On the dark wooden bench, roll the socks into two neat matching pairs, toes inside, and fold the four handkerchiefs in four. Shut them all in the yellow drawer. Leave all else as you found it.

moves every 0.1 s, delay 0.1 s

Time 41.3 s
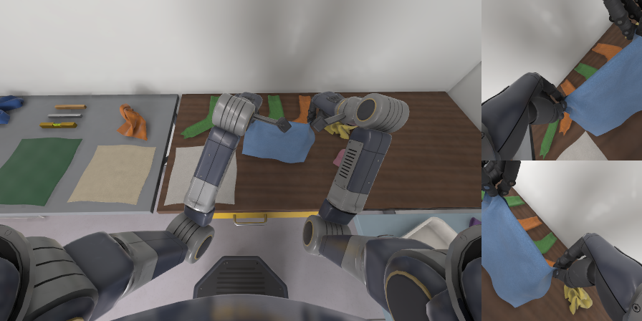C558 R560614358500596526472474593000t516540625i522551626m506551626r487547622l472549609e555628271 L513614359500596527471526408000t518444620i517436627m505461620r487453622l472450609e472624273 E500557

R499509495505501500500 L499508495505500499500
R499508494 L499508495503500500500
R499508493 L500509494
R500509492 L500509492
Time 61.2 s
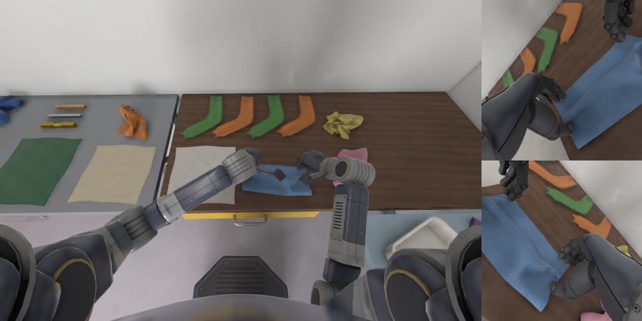C558 R561657335500600500476500597044t515517625i521576625m504576625r488577622l472578609e554632239 L515657338500600500471500404044t515483624i521424625m504423626r487423621l472421609e438623279 E500557

R499510499 L500510499
R500508499 L499508499
R500506499 L499506499
R500504499 L500505499
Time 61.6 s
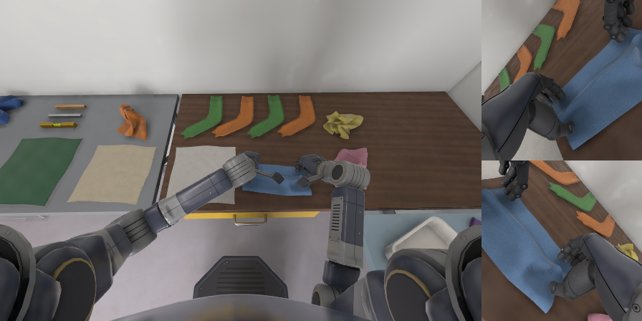C558 R561661335500600501476499597044t515517625i521576625m504576625r488577622l472578609e554632238 L515661338500600500470500404044t515483624i521424625m504423626r487423621l472421609e438624278 E500557

R500503499 L500504499
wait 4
R500500499
L500500500
hold
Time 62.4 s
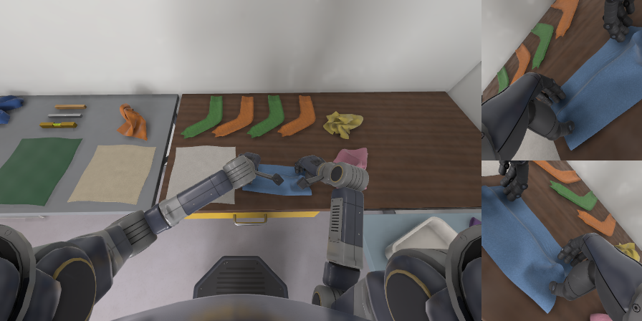C558 R561662335500600501476499597044t515517625i521576625m504576625r488577622l472578609e554632237 L515662338500600500471500404044t515483624i521424625m504423626r487423621l472421609e438624277 E500557

L499500499
R499500499
hold
L500500499
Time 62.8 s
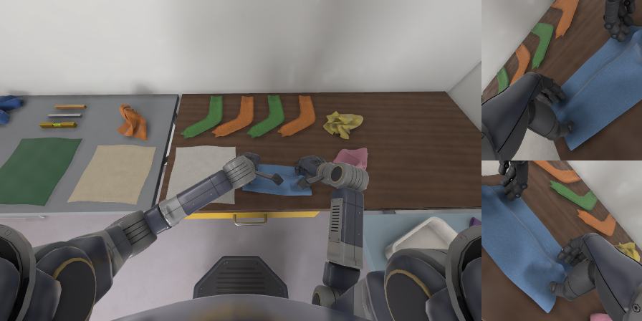C558 R561662335500600501476499597044t515517625i521576625m504576625r488577622l472578609e554632237 L515663338500600500471500404044t515483624i521424625m504423626r487423621l472421609e438624277 E500557

hold
hold
R500500500
L500500499
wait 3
Rt500492500i500508500m500508500r500508500l500508500 L499500499t500508500i500492500m500492499r500492500l501492500
Rt500485500i500515500m500515500r500515500l501512500 Lt500515500i500485500m500485499r500485500l501488500
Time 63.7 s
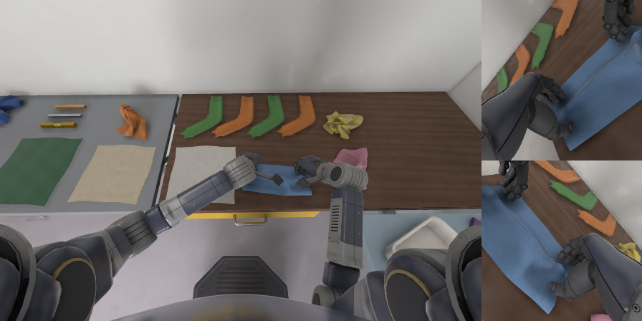C558 R561663335500600501476499597044t515517625i521576625m504577625r488577622l472579609e554632237 L515663338500600500471500404045t515483624i521423625m504423626r487423621l472421609e438624277 E500557

Rl501510499 L500500499m500487500
R500500499 L500500499
Rl500503499 Ll500497499
Ri500501500
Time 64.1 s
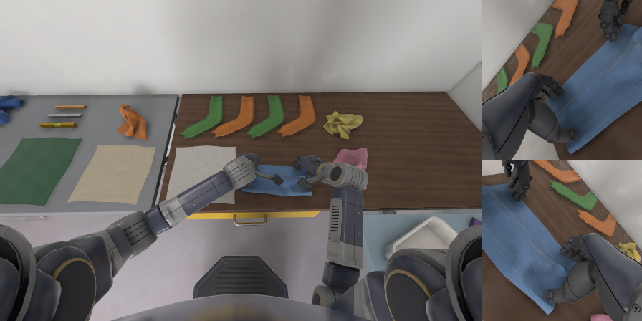C558 R561663335500600501476499597073t515503625i521591625m504591625r487591622l474588609e554632237 L515663338500600500470500404073t515497624i521409625m504409625r487408621l473409609e438624277 E500557

L500501499
R499500499
hold
L499499499
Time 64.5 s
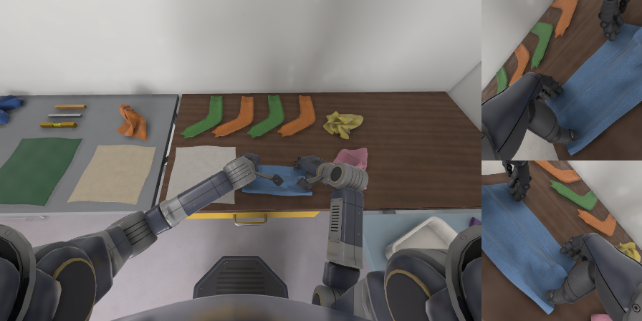C558 R561663335500600501476499597074t515502625i521591625m504591625r487591622l473593608e554632237 L515663338500600500471500404074t515498624i521409625m504409626r487408621l473407608e438624277 E500557

hold
hold
L500500499
hold
R500500499
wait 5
R500496499 L499497499
R500493499 L499494499
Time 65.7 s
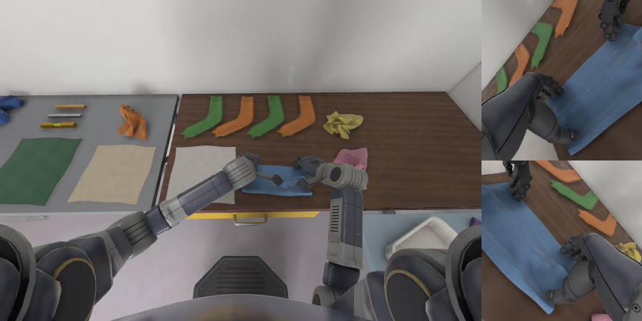C558 R561663335500600501476499597074t515502625i521591625m504591625r487591622l473593608e554632237 L515663338500600500470500404074t515498624i521409625m504409626r487408621l473407608e438624277 E500557

R500492499 L500493500
R500493499 L500492500
R500492500 L499492499
R500491500499499499500 L499492499
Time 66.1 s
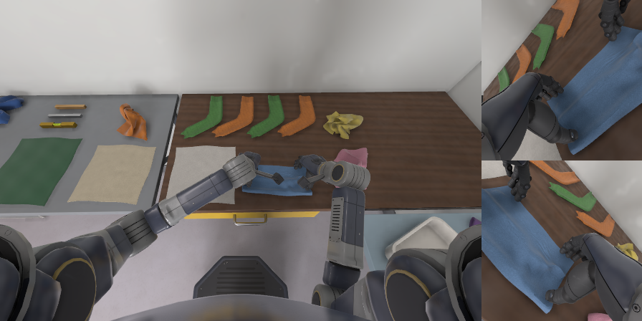C558 R561660335500600501476499597074t515502625i521591625m504591625r487591622l473593608e554632238 L515660338500600500471500404074t515498624i521409625m504409626r487408621l473407608e438624278 E500557

R500491499 L499491499
R499491499 L499490499
R500491499 L499489499
R500491499500499500500 L499488499
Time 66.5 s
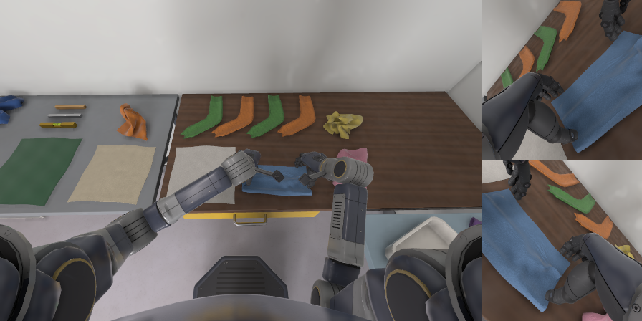C558 R561656335501600500475500597074t515502625i521591625m504591625r487591622l473593608e554632240 L514656338500600500471500404074t515498624i521409625m504409626r487408621l473407608e438623279 E500557

R500490499500496500500 L495487500
R500490499500492500500 L491486501
R500490499500490500500 L486484501
R500490499500490500500 L481482501e490498499
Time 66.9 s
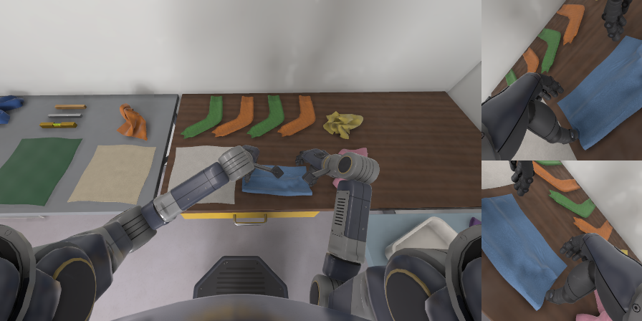C558 R561652335501600500467500594074t515502625i521591625m504591625r487591622l473593608e554632244 L512651339500600500470500404074t515498624i521409625m504409626r487408621l473407608e436623279 E500557

R501489499500490500500 L475480501e486498497
R501489499500490500500 L470480501
R500489499500489500500 L465480502
R500490499500488500500 L461480502
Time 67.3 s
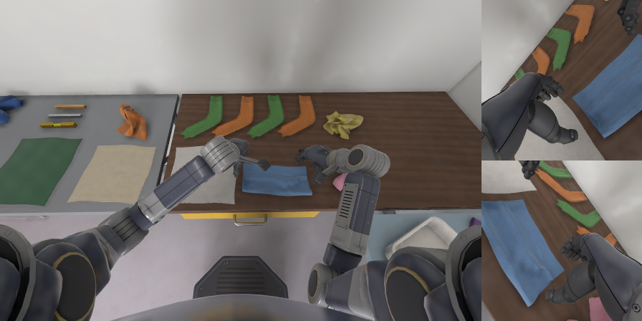C558 R562648335501600500453500588074t515502625i521591625m504591625r487591622l473593608e555632250 L500642340500600500470500404074t515498624i521409625m504409626r487408621l473407608e430623276 E500557

R500491498500488500500 L459481502
R501491498500488500500 L459483502e483498489
R501492499500489501500 L460486502e483497489
R500493499500488500500 L462489501
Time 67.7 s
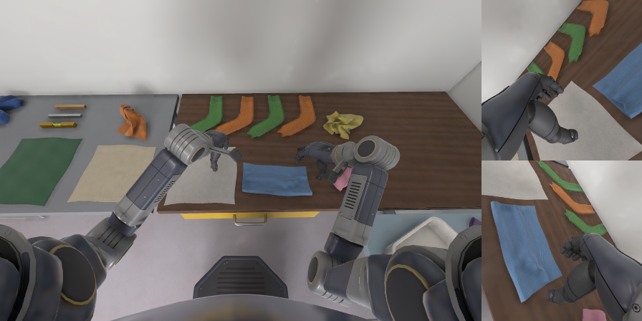C558 R562644334501600500437500578074t515502625i521591625m504591625r487591622l473593608e556631256 L483634341500600500470500404074t515498624i521409625m504409626r487408621l473407608e423623270 E500557

R500494499500487500500 L467494501
R499495499500486500500 L472498500
R497497499500486500500 L474499500
R495497499500485500500 L476499500
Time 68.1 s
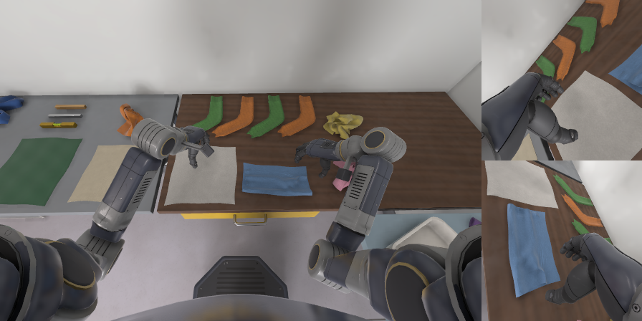C558 R562642334500600500423500564074t515502625i521591625m504591625r488591622l473593608e558630262 L469633342500600500470500405074t515498624i521409625m504409626r487408621l473407608e421623264 E500557

R493497499500485500500 L478500500500499500500
R491497499500487500500 L479501500
R490497499500488500500 L481502500e495499493
R490498499500488500500 L483502500e495499494
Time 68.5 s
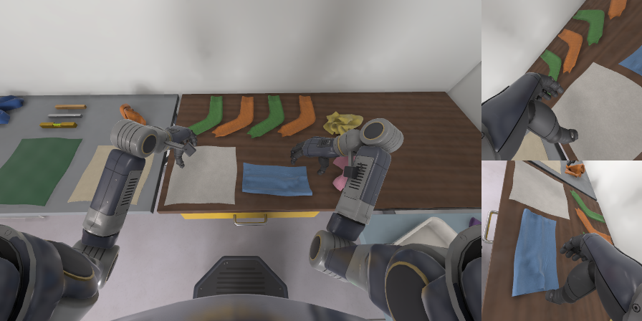C558 R558641334500600500411500546074t515502625i521591625m504591625r487591622l473593608e559629267 L459633343500600500471500404074t515498624i521409625m504409626r487408621l473407608e419624260 E500557

R490498499500488500500 L484502499500499501500e497500495
R490498499500489500500 L486503499
R490498499500490500500 L488503499
R490499499500491500500 L489503499
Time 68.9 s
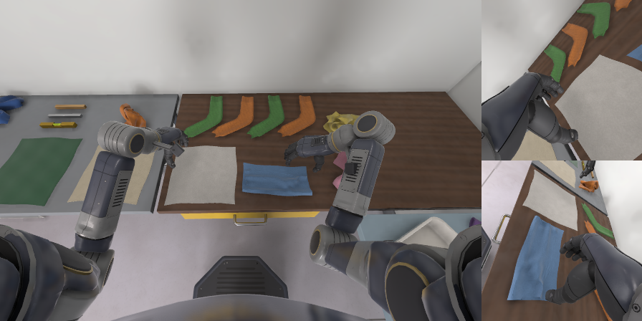C558 R554640334501600501404500529074t515502625i521591625m504591625r488591622l473593608e559628270 L452634343500600500472500404074t515498624i521409625m504409626r487408621l473407608e419624257 E500557

R491499499500492500500 L489503499
R492499499500493500500e506498504 L490503499500499500500
R493499499500494500500e509499503 L491503499
R494500499500494501500e507499503 L493503499
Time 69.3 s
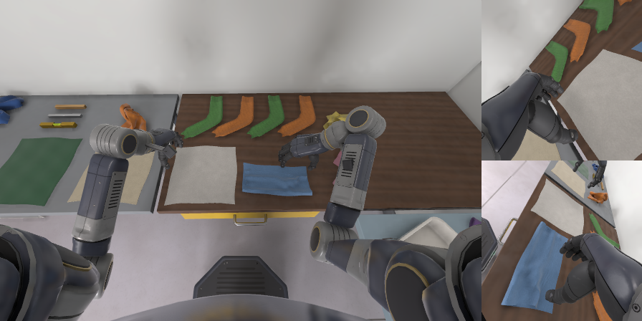C558 R550640334501600500402501517074t515502625i521591625m504591625r487591622l473593608e561628271 L447636343500600500473500404074t515498624i521409625m504409626r487408621l473407608e419625255 E500557

R493500499500494501500e505498503 L493503499
R494500499500495500500e505498503 L494503499
R497499499500497500500 L497502499
hold
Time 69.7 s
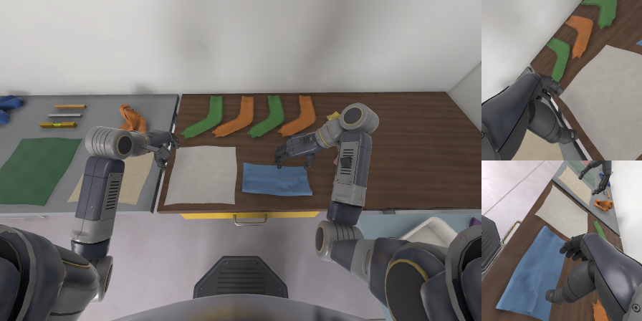C558 R547640334500600500400500509074t515502625i521591625m504591625r487591622l473593608e563627272 L444637343500600500473500404074t515498624i521409625m504409626r487408621l473407608e419625254 E500557

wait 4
L501500499
hold
hold
hold
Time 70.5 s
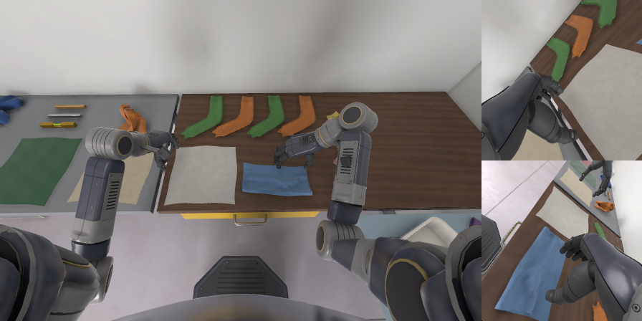C558 R547639334500600500400500509074t515502625i521591625m504591625r487591622l473593608e563627272 L445637343500600500473500404074t515498624i521409625m504409626r487408621l473407608e419625254 E500557

R498502499t500508500i500491500m500492500r500492500l500492502
R495505499t500511500i500488500m500488500r500489500l500489502
R493507499t500511500i500488500m500488500r500489500l500489501
R492508499t500510500i500495500l500491500
R491510500t500503500i500495500m500495500r500495500l500497499
